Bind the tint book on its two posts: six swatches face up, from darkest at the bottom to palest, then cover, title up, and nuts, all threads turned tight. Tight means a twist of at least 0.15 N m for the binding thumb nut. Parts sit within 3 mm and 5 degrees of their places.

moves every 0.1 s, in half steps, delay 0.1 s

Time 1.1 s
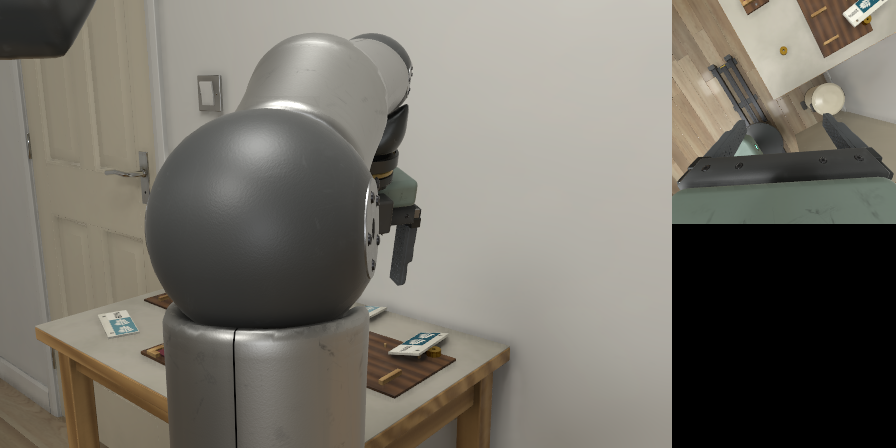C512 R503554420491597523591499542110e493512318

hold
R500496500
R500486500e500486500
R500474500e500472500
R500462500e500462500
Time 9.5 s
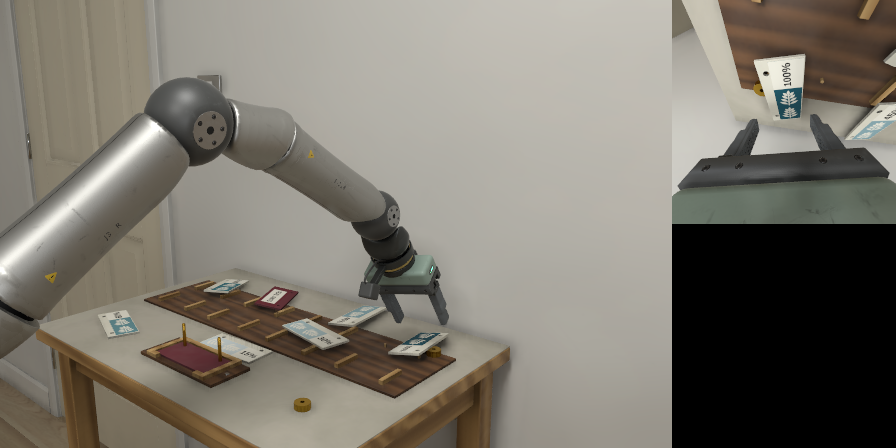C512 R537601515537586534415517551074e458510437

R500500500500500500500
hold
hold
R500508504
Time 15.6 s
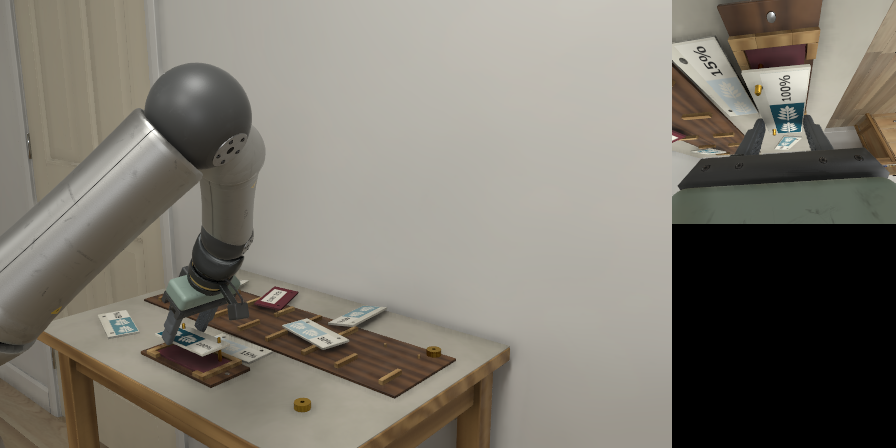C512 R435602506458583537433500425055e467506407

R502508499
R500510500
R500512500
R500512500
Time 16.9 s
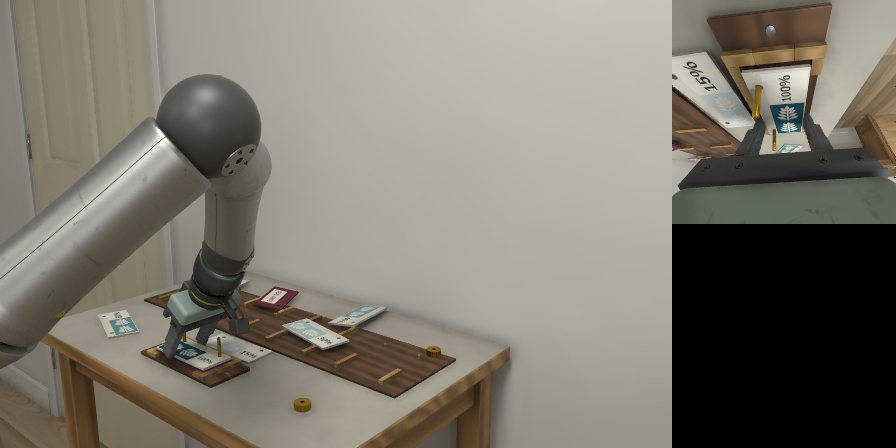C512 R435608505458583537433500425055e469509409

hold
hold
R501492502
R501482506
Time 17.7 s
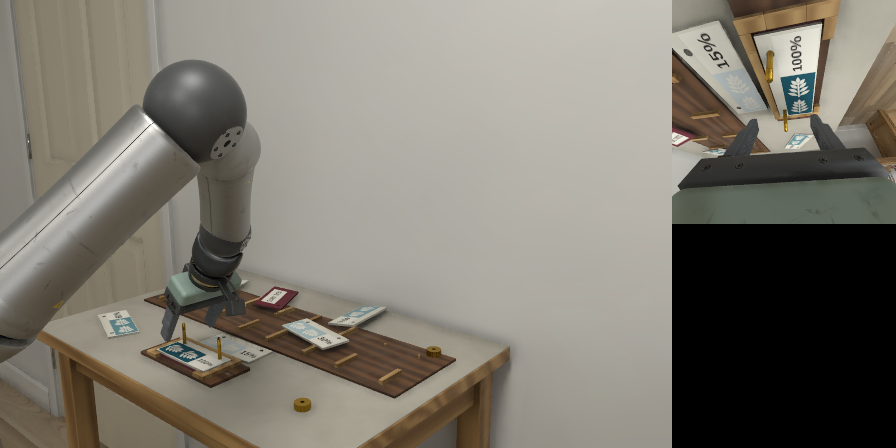C512 R435601517464583542424500435075e463504416

R503484616496540497500
R502486618496542497500
R504490617496542497500
R502492618496542497500
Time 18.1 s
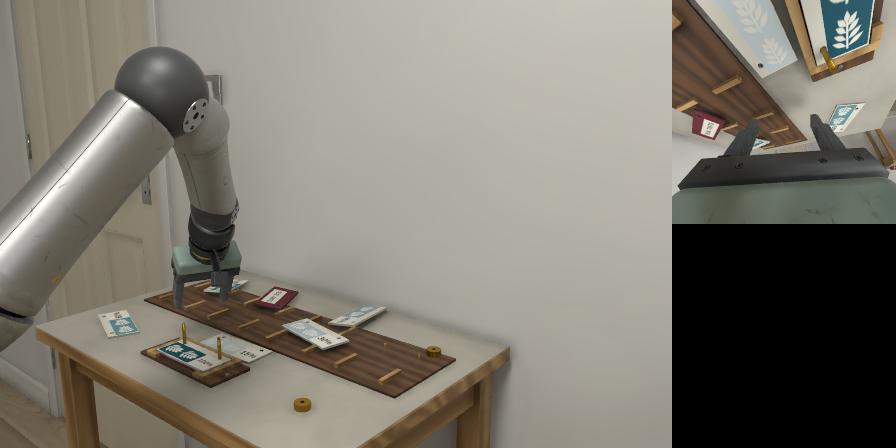C512 R436598542480586548408500461075e449501437

R502496618496542497500
R502500618496544497500
R504504617497544499500
R504506617497542499500
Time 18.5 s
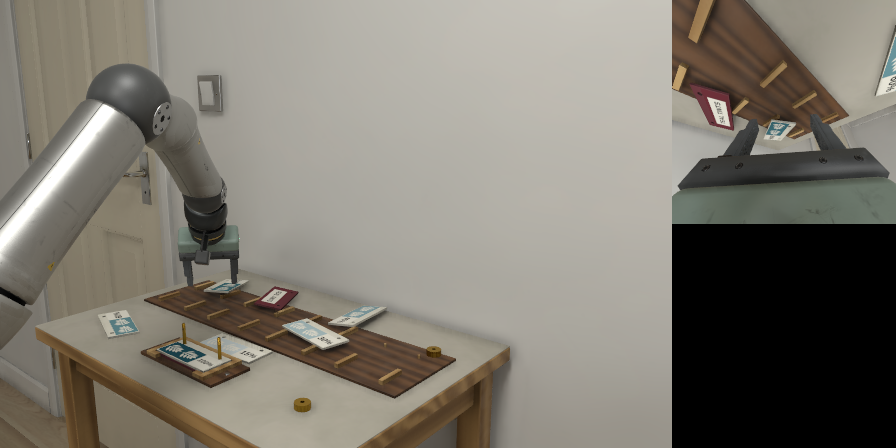C512 R437597568496587549400500493075e433508458

R505512610496540500500
R503518598496534500500
R503520569497524499500
R502520537499514498500
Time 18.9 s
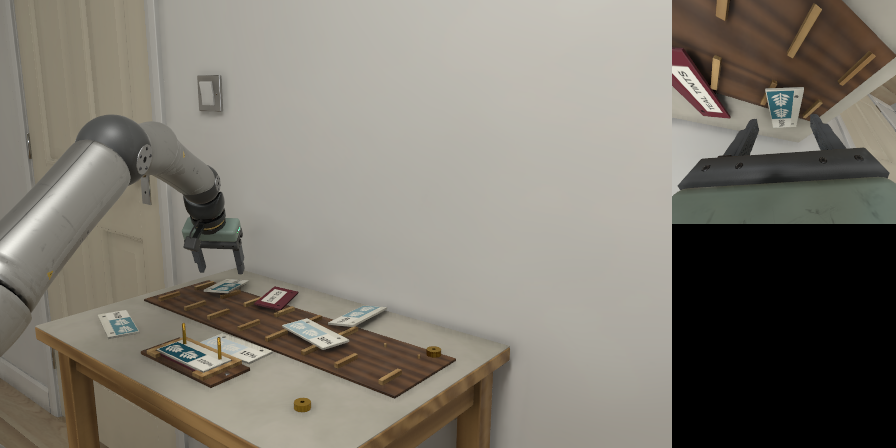C512 R437600589507589546402499518075e422525475

R502512514
hold
R502502499500502500500
hold
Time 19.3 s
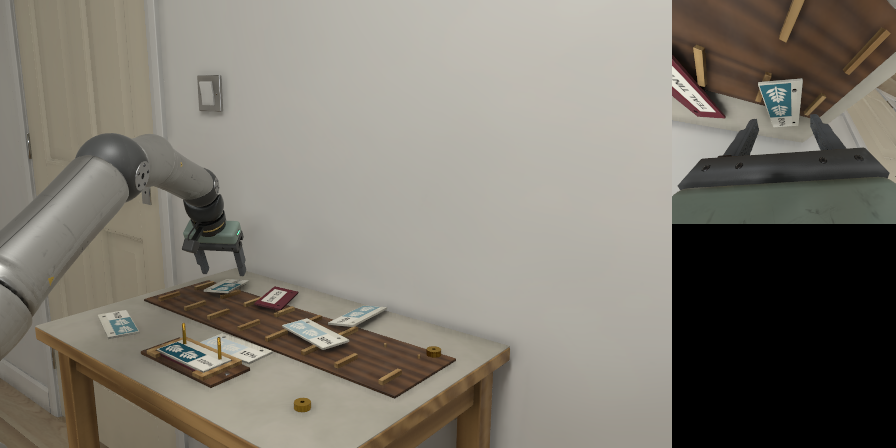C512 R438602591509588546402500521075e421528477

hold
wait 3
R502502499
hold
hold
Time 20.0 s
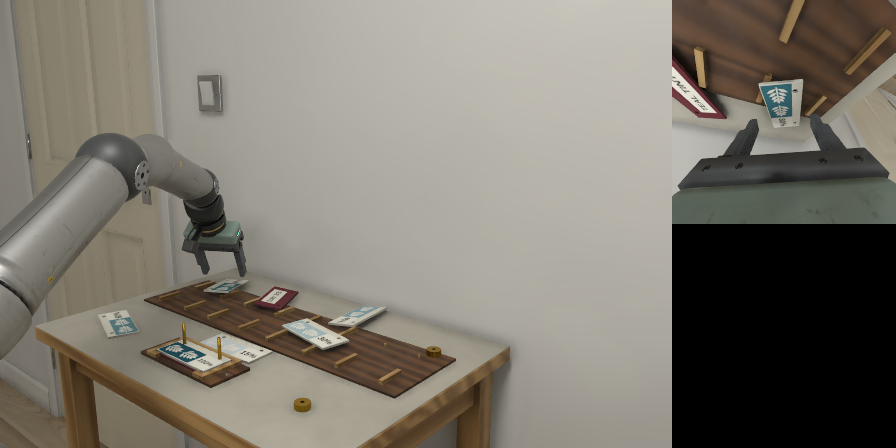C512 R438602591510589546402500521075e421528477

hold
R499508503
R500518504
R501530506
R502532508
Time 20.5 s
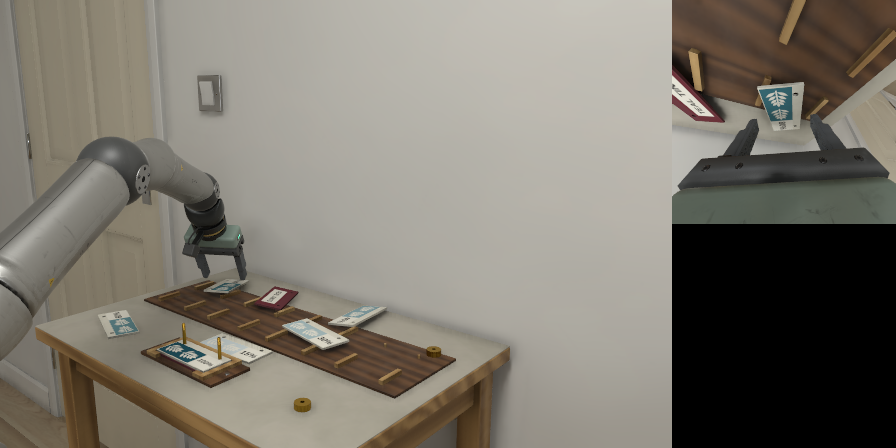C512 R438606592509589545402500521075e421530478

R501524506
R499514503
R500506500
hold
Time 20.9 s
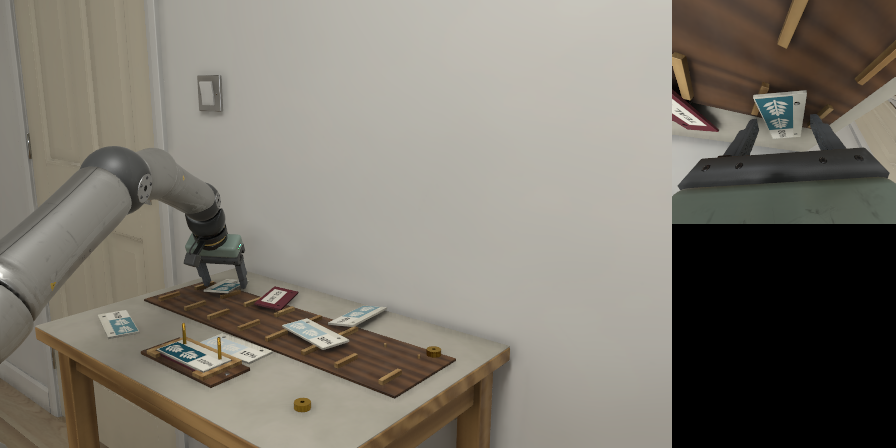C512 R438609593510589546402500521075e421533479

hold
R500498500500500500460
R500498500500500500460
R500500500500500500460
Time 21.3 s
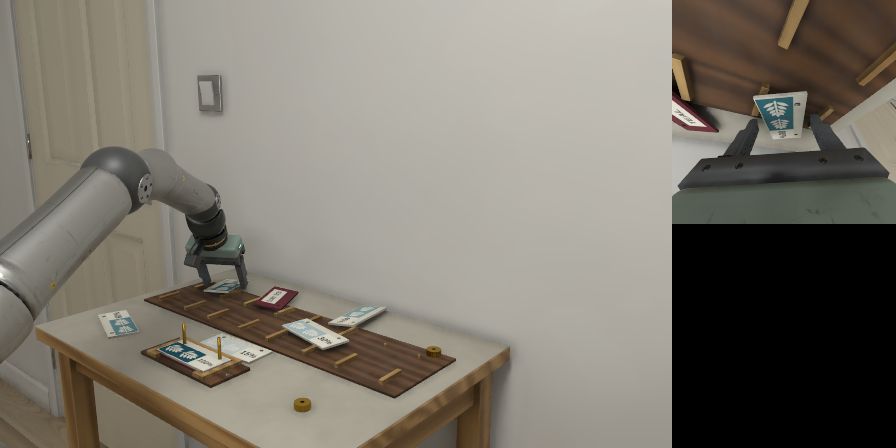C512 R438609593510589546402500521055e421533479

R500500500500500500490
R500500500500500500490
R500500500500500500490
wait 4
R501490497
R500478491500506500500
R499466470502522499500
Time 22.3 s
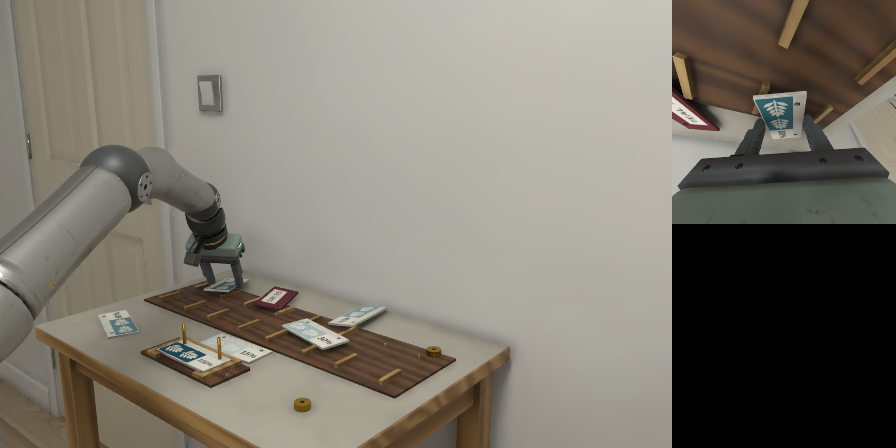C512 R438607592510588545403500523055e420531478

R498464444502538499500
R499466417502554499500
R501474398501568497500
R503476388503574496500
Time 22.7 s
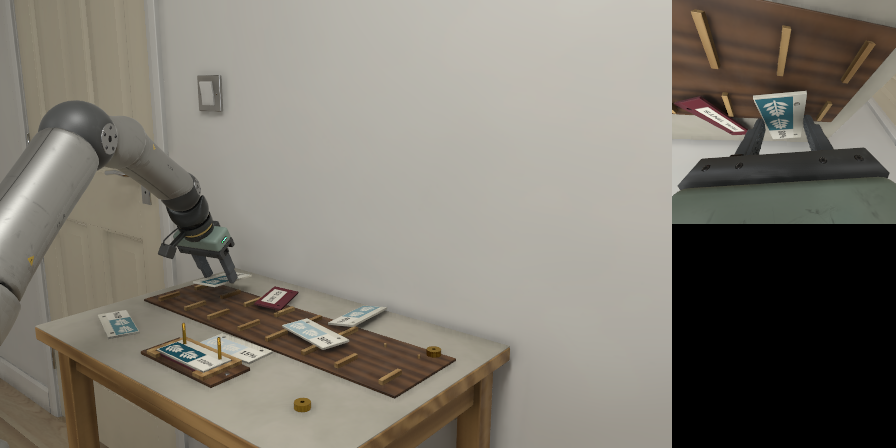C512 R438600575528587540419500558055e407512470

R504478386503576496500
R502482386502576495500
R501486387500578496500e433474469
R501488387500578496500e449482475
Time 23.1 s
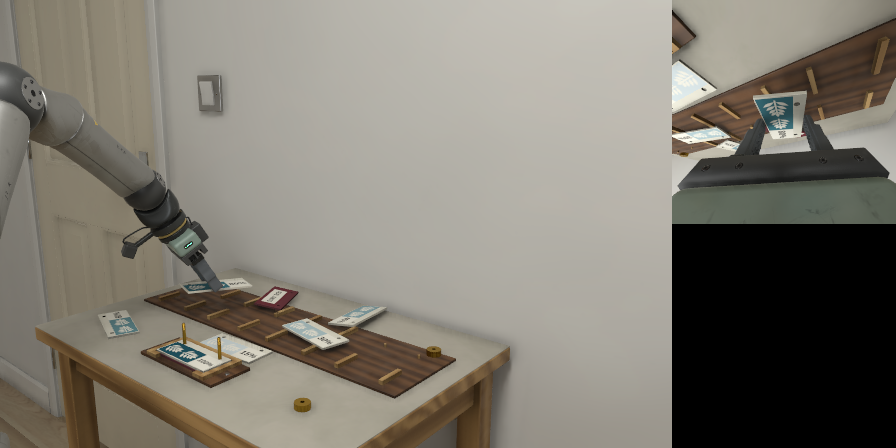C512 R438596550548586520464499593055e389502461

R502490386497576495500
R500492385497576495500
R501496387497578495500
R501498387497576495500
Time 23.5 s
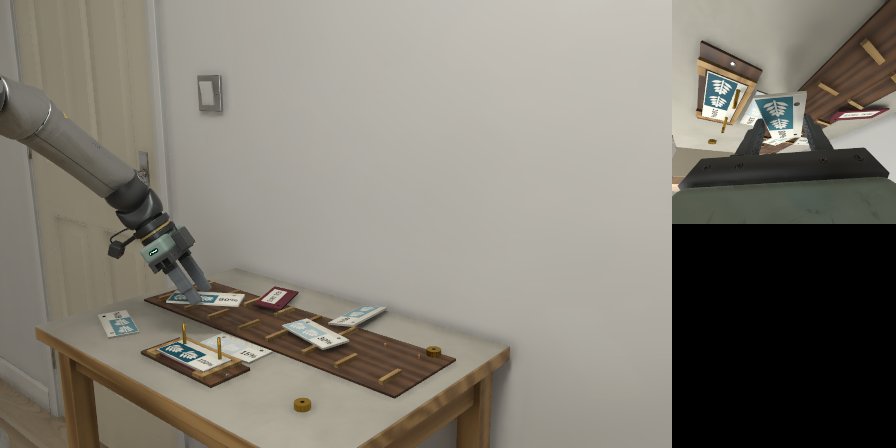C512 R438594524553584489522499598055e381500457

R500502392496572495500
R500508410496562497500
R500514434497546499500
R498516463497526499500
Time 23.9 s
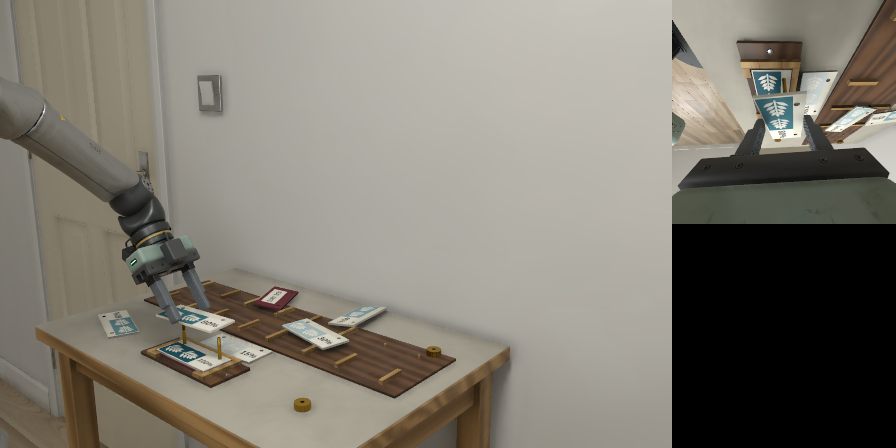C512 R438596504544582465563499578055e380499456

R500514487497510499500
R499508498
R500502500
hold
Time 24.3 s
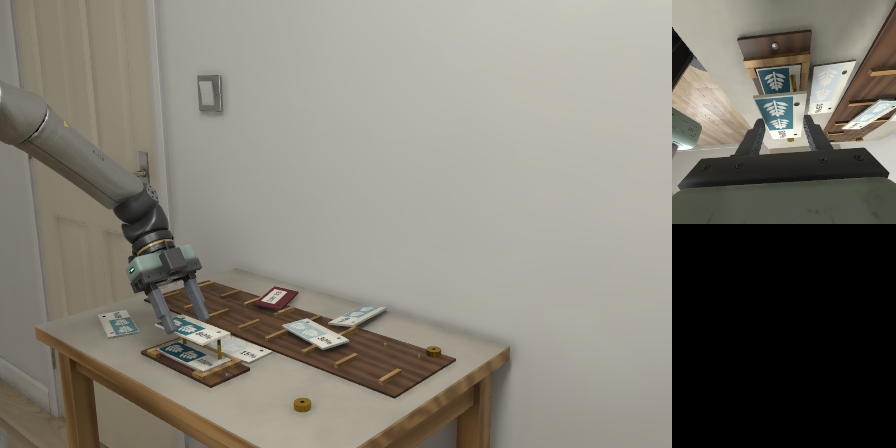C512 R438597503543582462566500575055e380500457

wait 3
R500504500
R500506500
R500508500
R500510500
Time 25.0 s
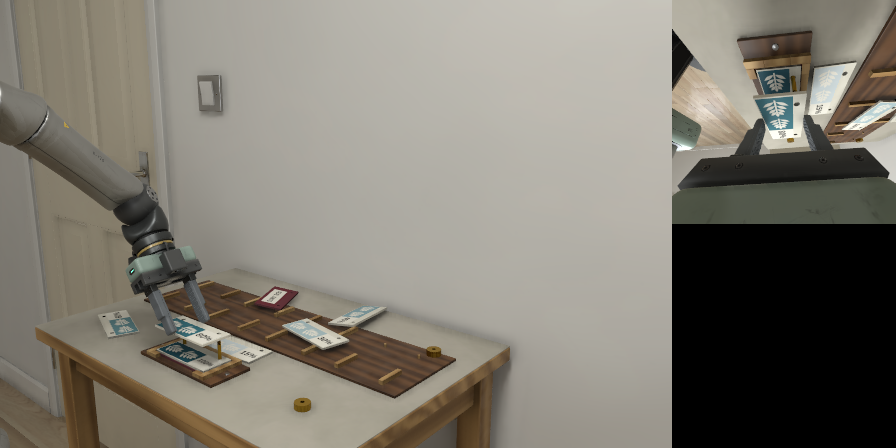C512 R438598503543582462566500575055e380500457

R500512500
R500512500
R501510497
R501510497
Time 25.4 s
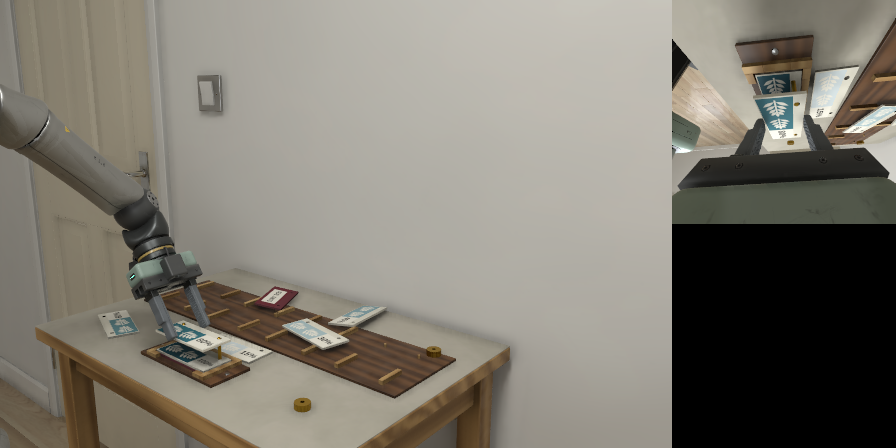C512 R438601503543582462566500575055e380501458

R498506501
R495504504
R497506504
R502506499
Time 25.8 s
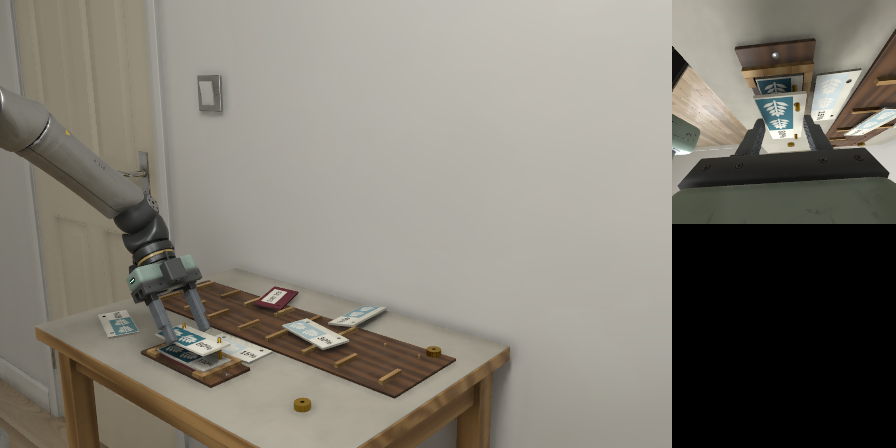C512 R438602503543582462566500575055e379502459

R502508499
R500510500
R500512500
R500512500
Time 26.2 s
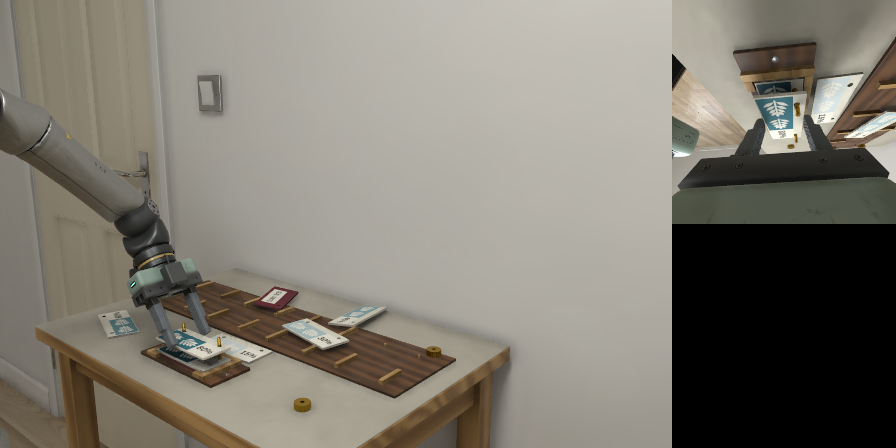C512 R438604503543582462566500575055e379503460

R500510500
R500510500
R500510500
R500510500
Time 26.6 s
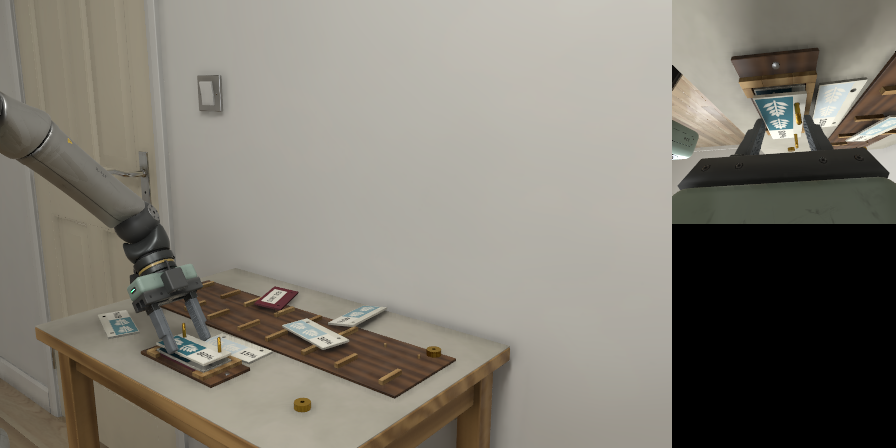C512 R438607503543582462566500575055e379504461

hold
R500502500
hold
hold
R500500500500500500512
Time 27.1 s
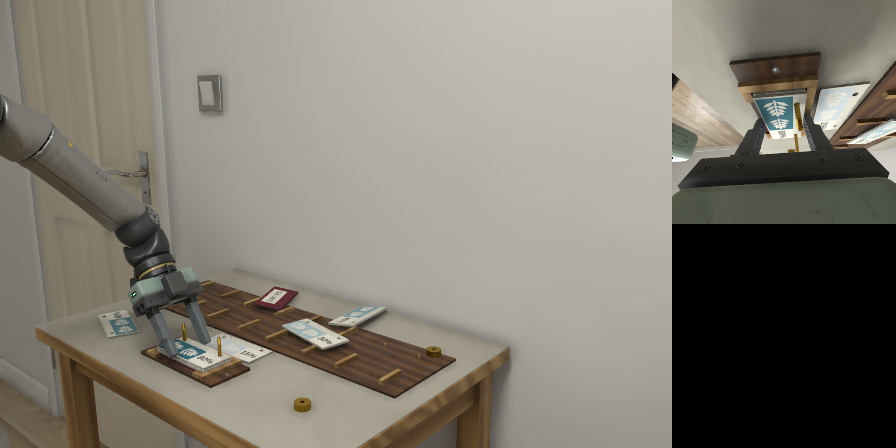C512 R438608503543582462566500575055e379505462

hold
hold
hold
R500498500
R498488501500498500500
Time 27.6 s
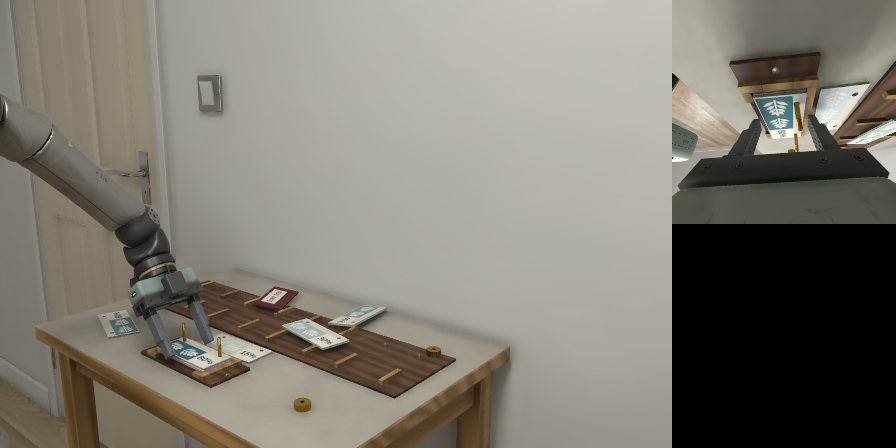C512 R438608503543582462566500575067e379505461

R494478505500490500500
R483470517500468500500
R471470527501446502508
R458478537501426502500
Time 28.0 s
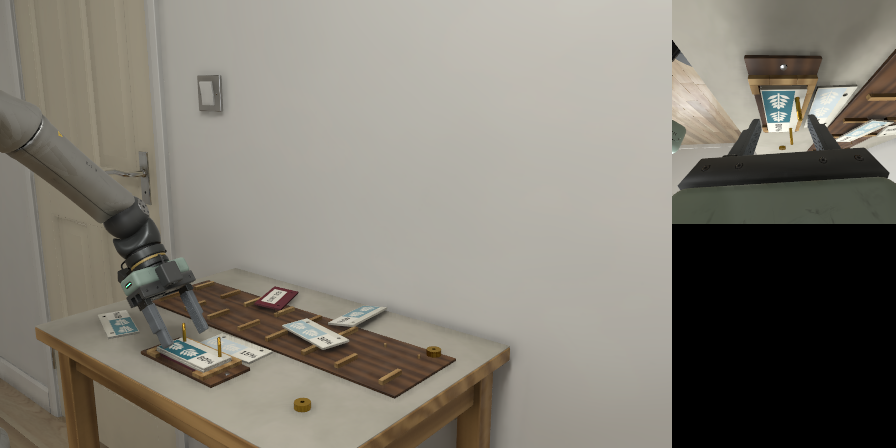C512 R434602506550582473547500588074e377499455

R451486547500412500500
R446490549500406500500
R446492549501404502500
R448494549501406502500
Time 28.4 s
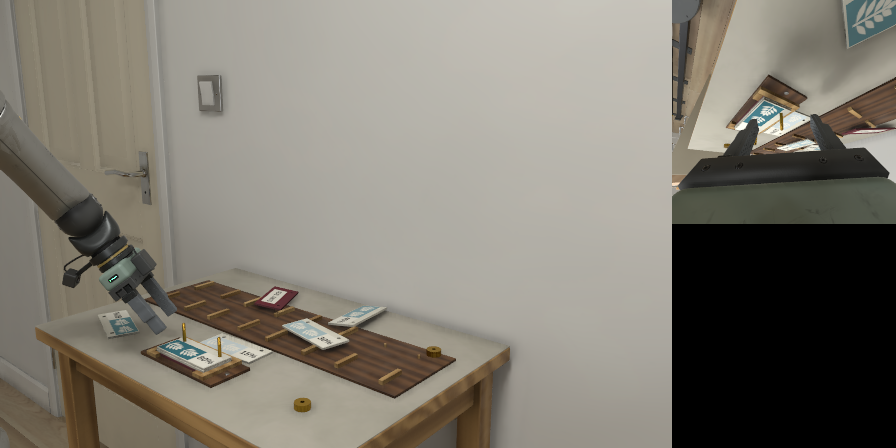C512 R423599517555583512479500598075e375491443

R446496549500406500500
R446498549500406500500
R449500546499408503500
R457502540499422503500
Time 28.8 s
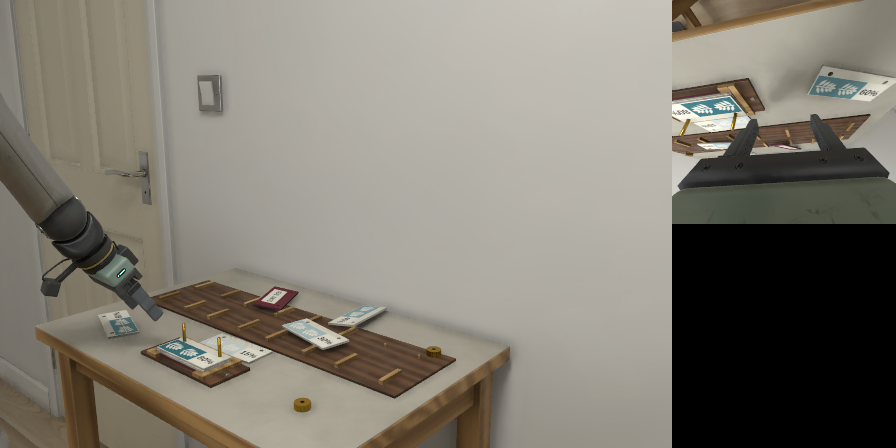C512 R411599527533583545419500559075e382486438

R466502536501436502500
R468504530500440500500
R471504529500446500500e578502512
R473504528498450501500e585508516
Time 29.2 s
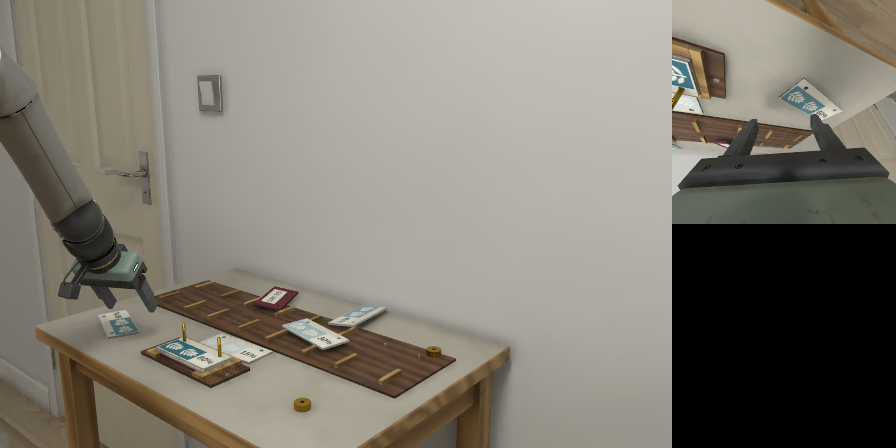C512 R404600535510583555401501516075e396486439

R474506525498452501500e593512516
R475506523501452502500e601520517
R471510527500446500500e615536524
R466514531498440501500e626556534
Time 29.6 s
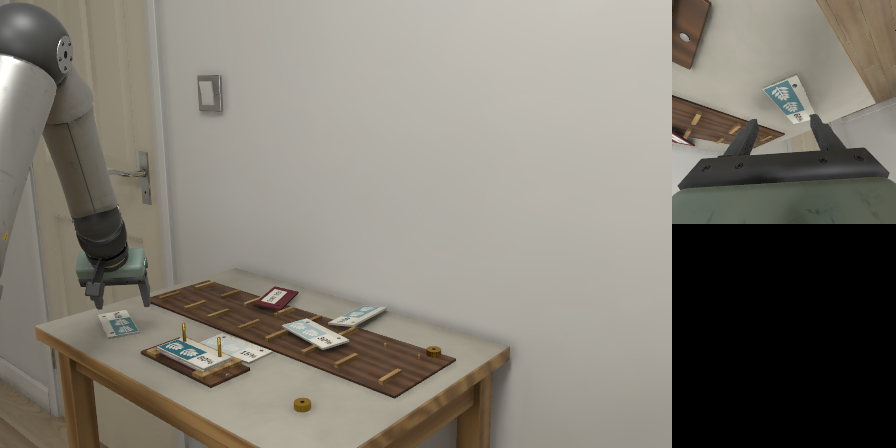C512 R397601540489584554403501478075e418491444

R475514527499450503500e602556530
R485514516501470502500e560540520
R489510505500486500500
hold
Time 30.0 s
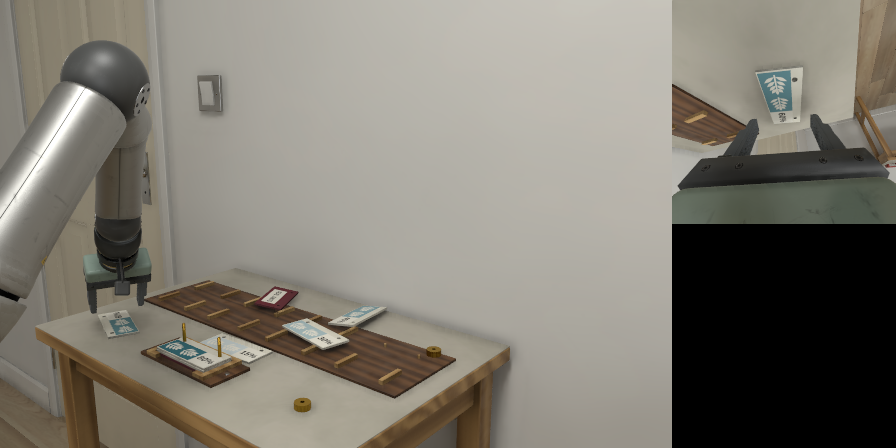C512 R394604544475584549411500454075e432499448

hold
R500502500
hold
hold
R499508503
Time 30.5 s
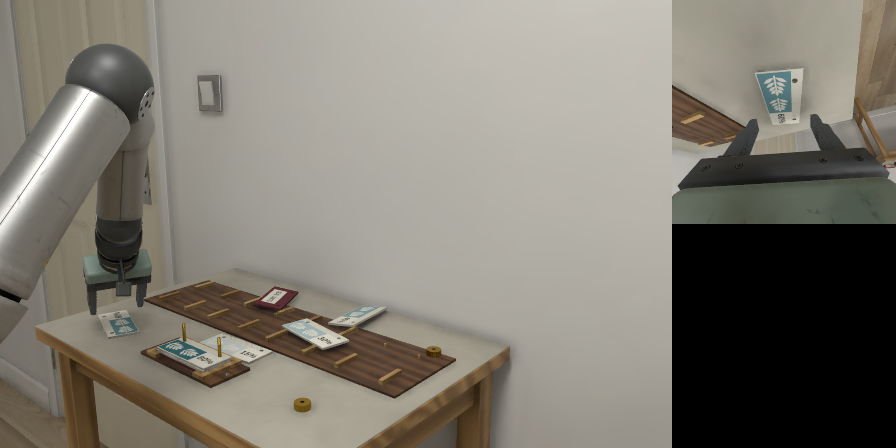C512 R394604544475584549412500453075e433499448

R498518505
R494528507
R497534508
R498526505
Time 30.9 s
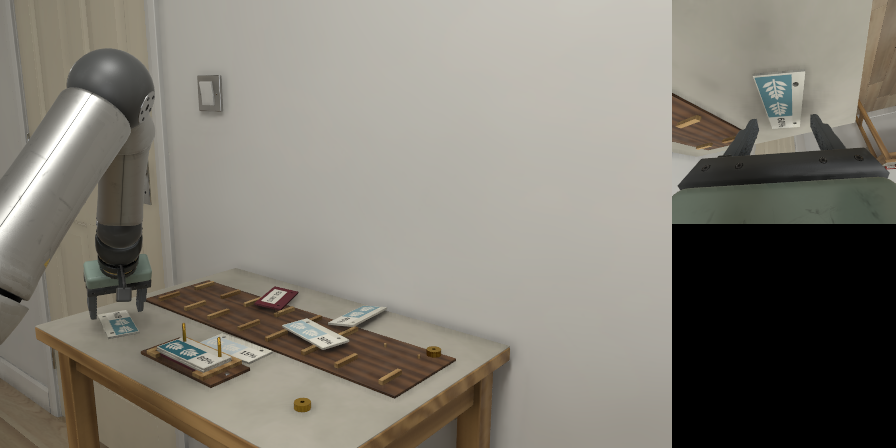C512 R393609546474584549412500453075e432502452

R501516502
hold
hold
hold
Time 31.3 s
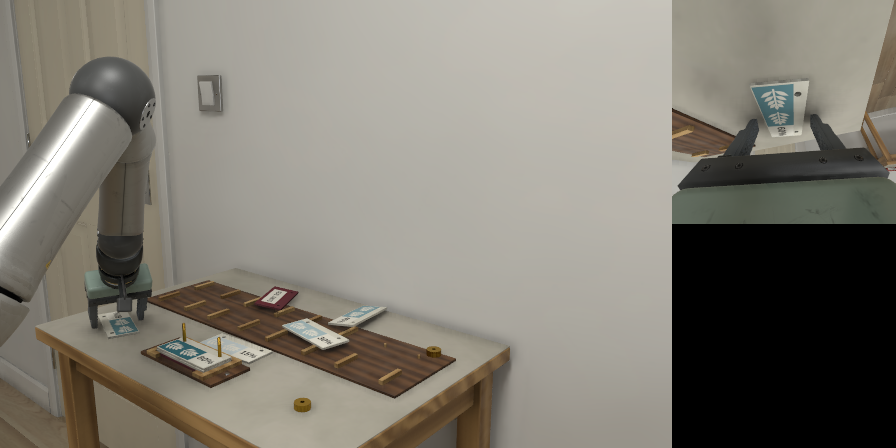C512 R393611546474584549412500453075e432503453

R500500500500500500460
R500500500500500500460
R500500500500500500460
R500500500500500500490
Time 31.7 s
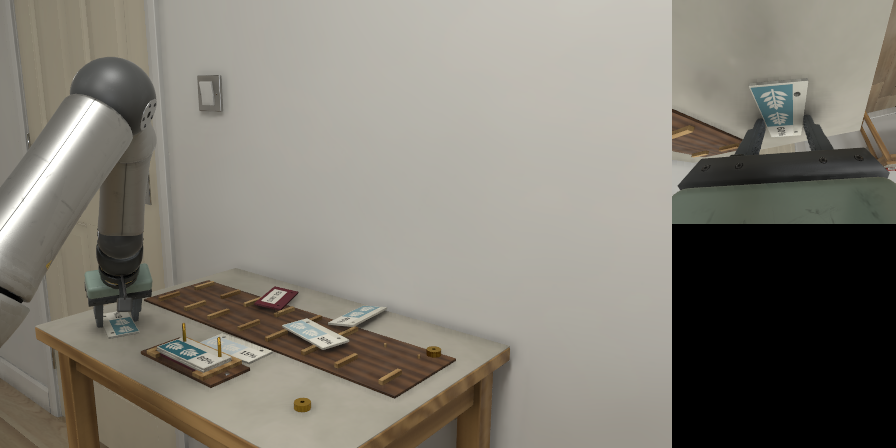C512 R393612546474584549412500453055e432503453

R500500500500500500490
R500500500500500500490
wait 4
R500490500500502500500
R503476496500506500500
R511464486500522500500
R525460477500538500500
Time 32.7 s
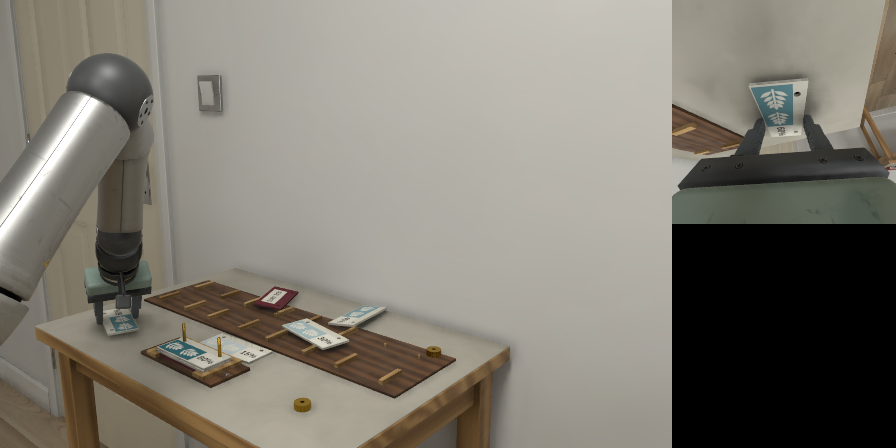C512 R393608545476584550410500457055e427498450

R529468471499548498500
R533480471499552498500e397454468
R531484472500552500500e399466472
R533486471500554500500e400476474
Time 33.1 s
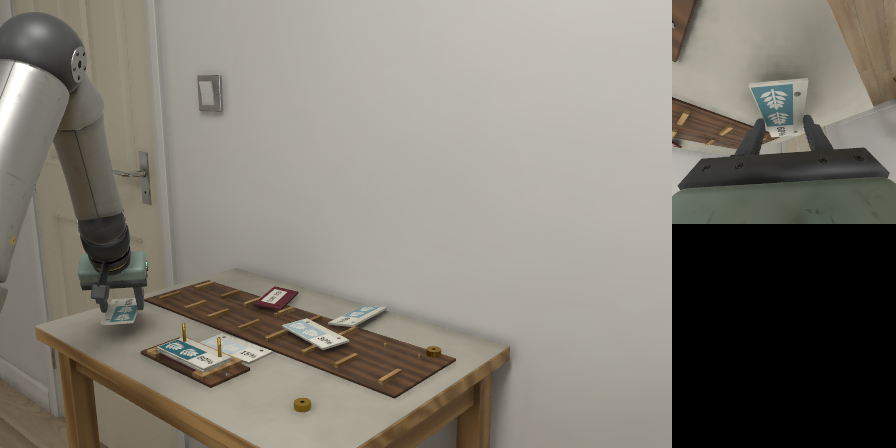C512 R400602539496584555400500492055e406488443

R530486470500554500500e408484477
R533488471499552498500e420490480
R536488468499558498500e430496482
R543488460499570498500
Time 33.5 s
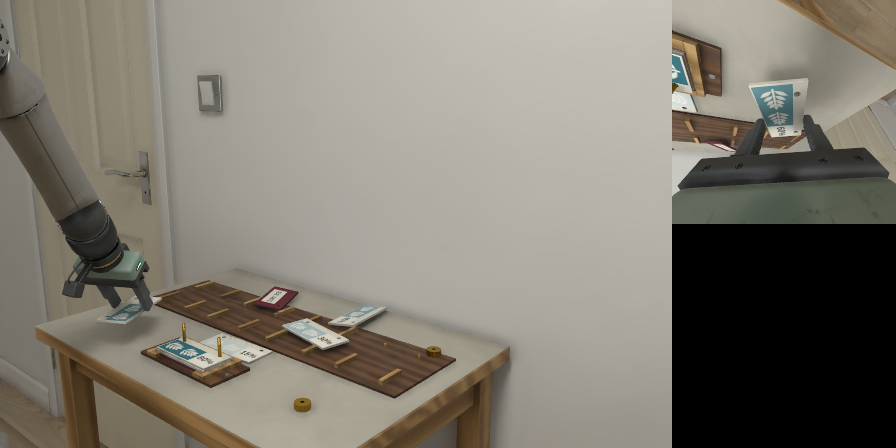C512 R407599532517584552405500532055e389485438

R550486455500582500500
R553486453500586500500
R554490451499588498500
R555492448497590499500
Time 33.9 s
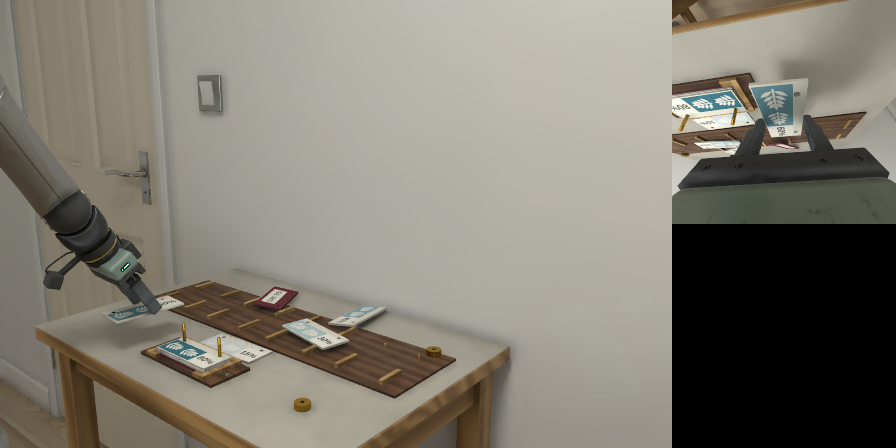C512 R418596522544584533442499581055e379487437

R553494449497590499500
R554496451499590498500
R554496451500588500500
R554498451498588501500
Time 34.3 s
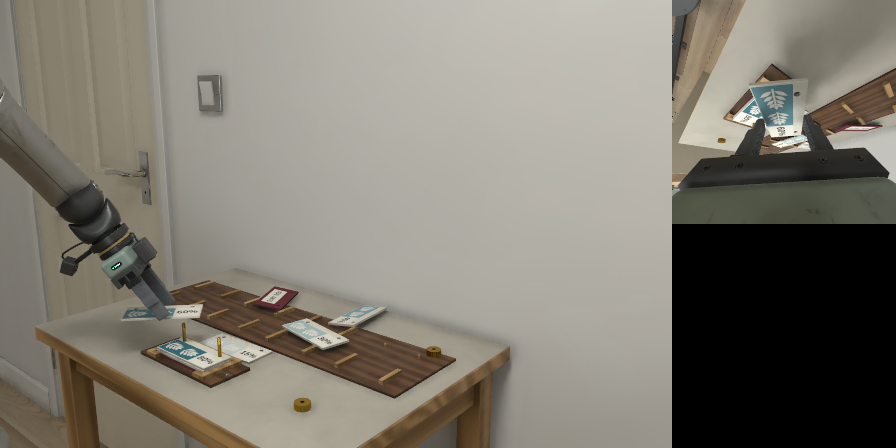C512 R429594511555583497507500600055e377491445

R551502452498582501500
R540510462500568500500
R529514471500550500500
R517514485500526500500
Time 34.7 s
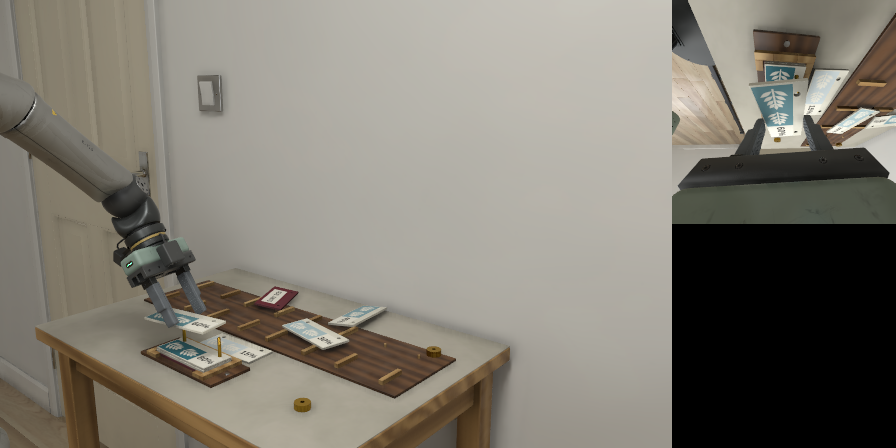C512 R439595501544584467560500580055e380497454

R506512495500508500500
R501506497500502500500
hold
hold
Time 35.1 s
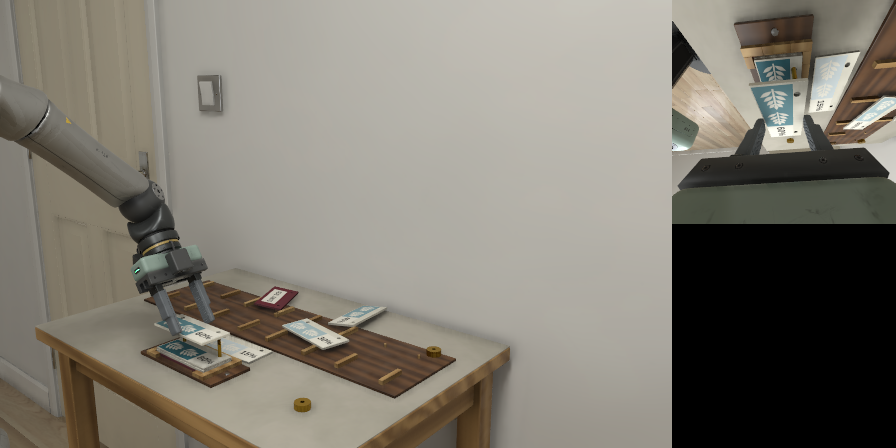C512 R441597500541584464566500575055e381498455

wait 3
R500502500
R500506500
R500508500
R500508500
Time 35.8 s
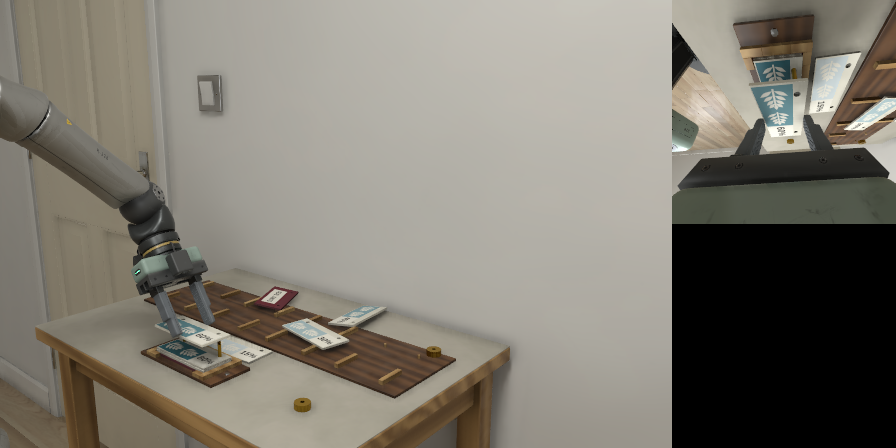C512 R441598500541584464566500575055e380499455

R500510500
R502512499
R502512499
R500510500
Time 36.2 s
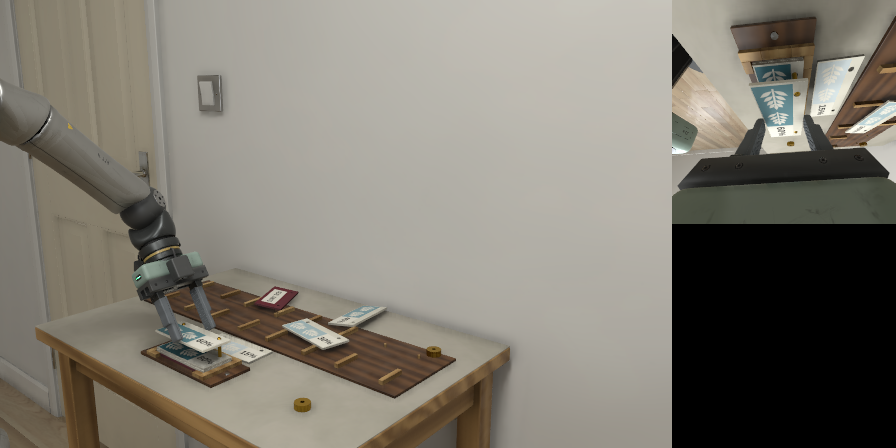C512 R441601500541584464566500575055e380500457

R498508501
R497504504
R497504504
R500506500
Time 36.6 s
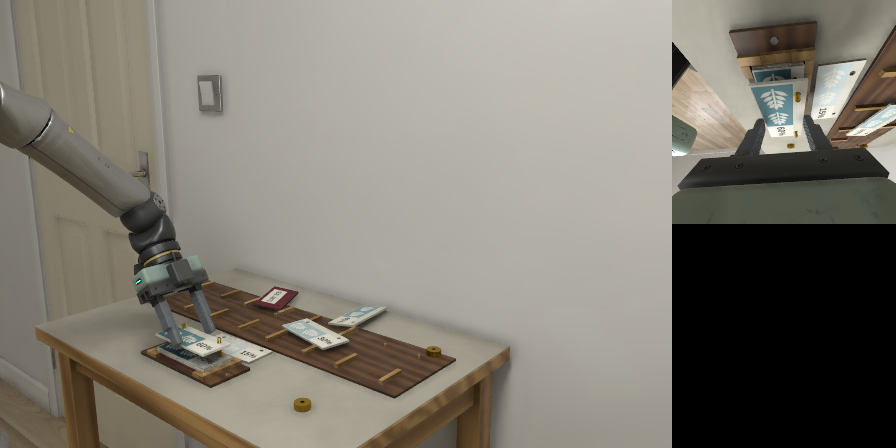C512 R441602500541584464566500575055e380500457

R502508499
R502510499
R500510500
R498510501
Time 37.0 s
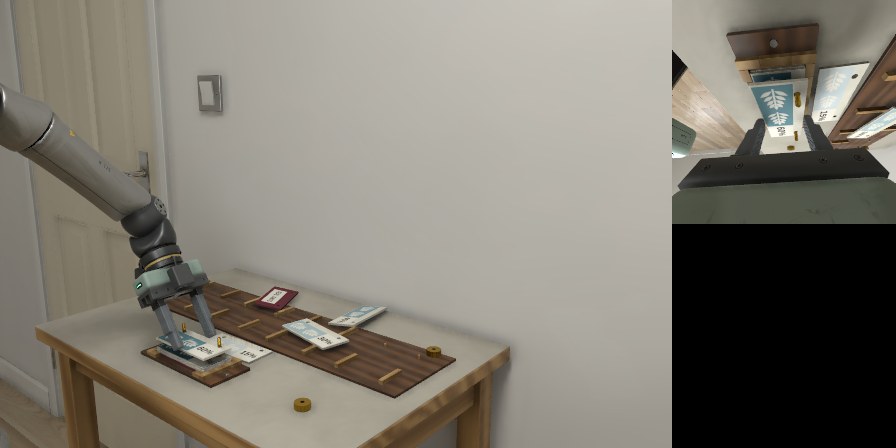C512 R441604500541584464566500575055e380501458

R498510501
R500512500
R500510500
hold
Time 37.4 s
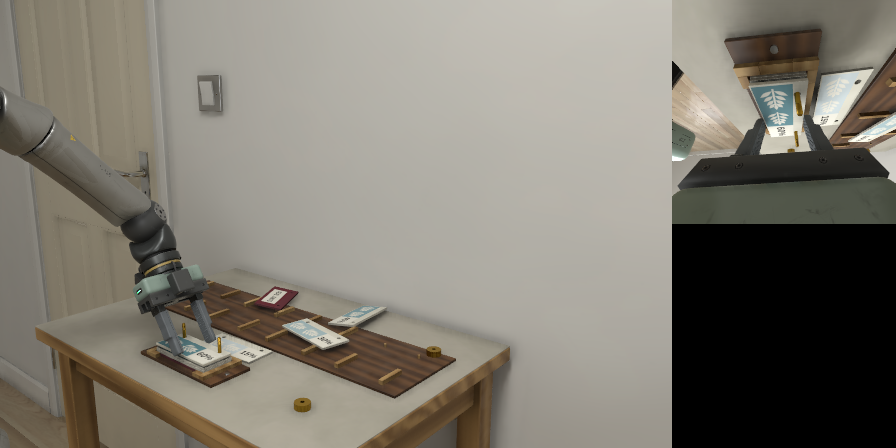C512 R441607500541584464566500575055e380502460

hold
R502500499500500500512
hold
R500500500
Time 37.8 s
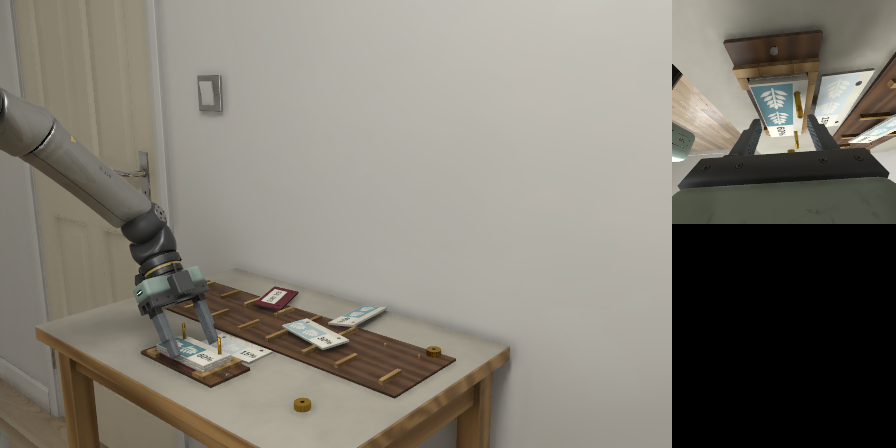C512 R441607500541584464566500575067e380503460

R500492500
R500480500500498500508
R513466509498490501500
R531458523498478501500
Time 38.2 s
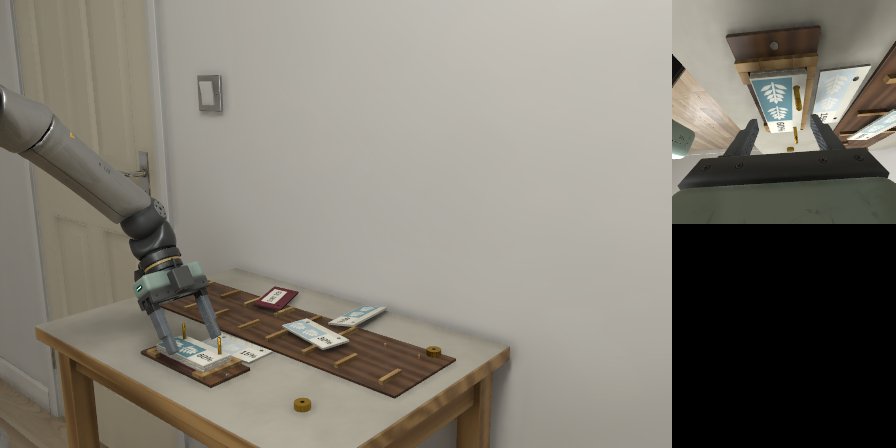C512 R442602501542584465563501577075e381501458

R556464540498460501500
R578476554496444502500
R592486565496434502500
R596492568496430502500
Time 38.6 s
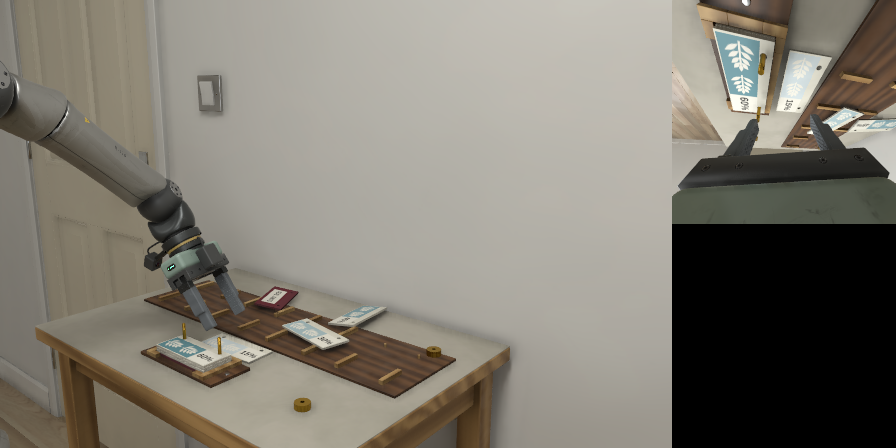C512 R458597512552584481529503596075e388499457

R596496570496428500500
R599500571496428500500
R598504569496428500500
R599506571496428497500
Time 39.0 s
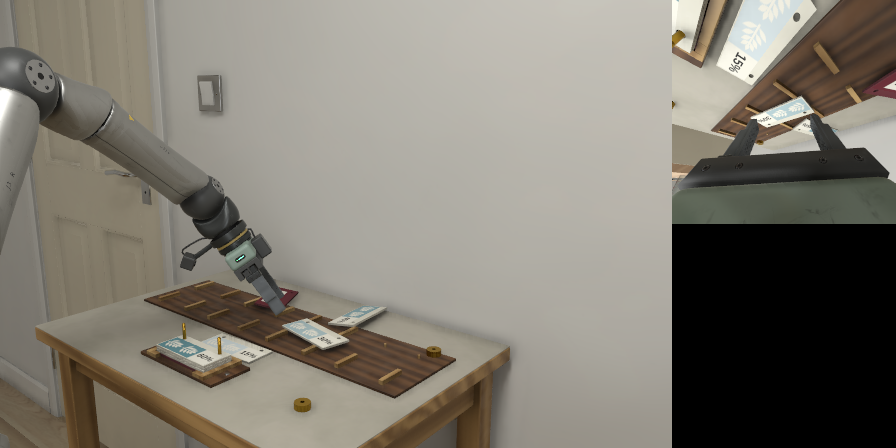C512 R480596527554584507475508597075e404500459

R597508572496428497500
R596512570496428497500
R591518563498432496500
R579522556499440498500
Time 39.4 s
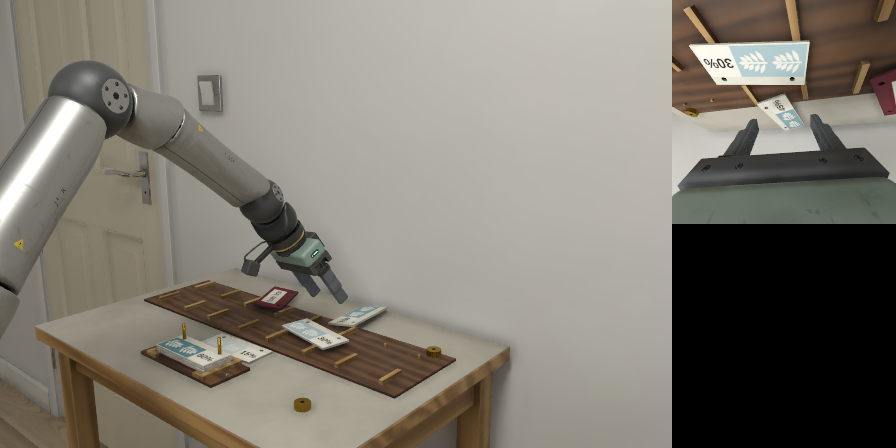C512 R500599542546583531430512570075e429506458

R556520540501458497500
R532516522502478499500
R510510511500490500500
hold
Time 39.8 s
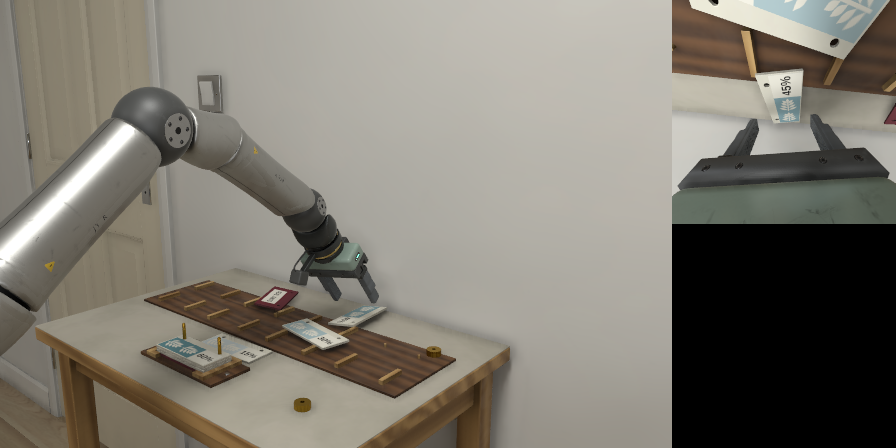C512 R509602548539583540417513554075e443513456

R500502500
hold
hold
R501508502
R503516505
